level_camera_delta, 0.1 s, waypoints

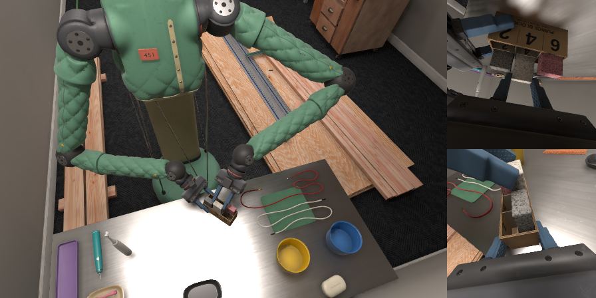R -41 1038 417, 70 53 -48, -56 0 -83, 53. L -4 950 388, -44 64 -63, 82 -1 -57, 39. Camera 1063, 1 83 56, 100 -1 0

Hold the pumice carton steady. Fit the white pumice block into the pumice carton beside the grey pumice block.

R500500500500501500496 L500504500500500501510
